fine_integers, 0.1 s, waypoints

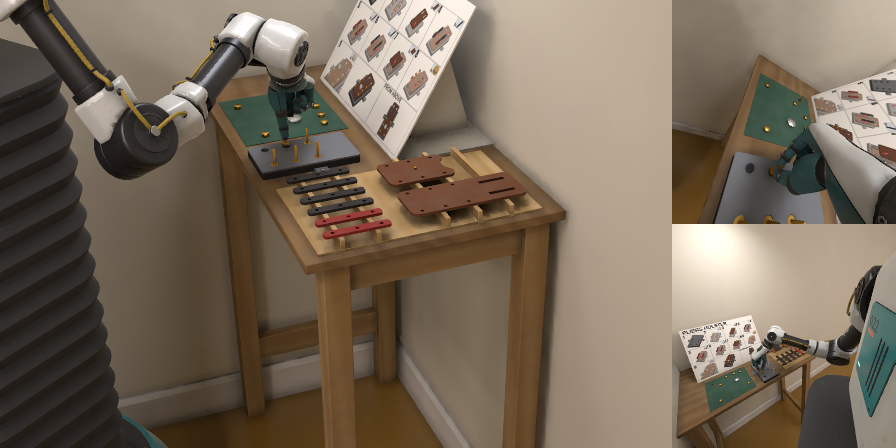R 445 -318 44, 0 0 -100, 81 58 0, 0, tips 15 38 125, 16 55 126, 7 44 71, -9 41 63, -21 39 57. Base. Camera -893 -1463 851, 69 53 -50, 60 -80 -4
44547,-31772,4388,14350,27947,7,0,1497,3821,12465,1607,5513,12594,654,4389,7099,-946,4101,6311,-2117,3935,5688,0,0,0

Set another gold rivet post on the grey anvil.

44644,-31664,4243,14349,27947,22,0,1516,4021,12446,1689,5222,12557,652,4387,7087,-954,4019,6362,-2062,3931,5766,1,26,8
